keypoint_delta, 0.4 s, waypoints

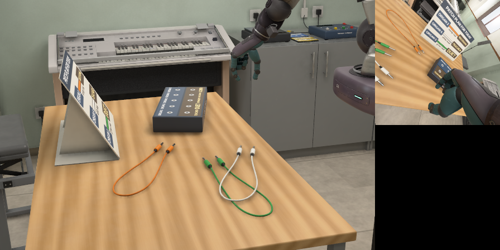R 175 413 1610, 9 98 15, -99 8 7, 26, tips 15 16 125, 15 70 126, 6 43 74, -10 40 66, -21 39 60. Base. Camera 615, -1 34 94, 100 3 0

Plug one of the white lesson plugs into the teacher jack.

R477536446500493527522493529t500507500i500494499m500500500r500500500l500499500 B500500500
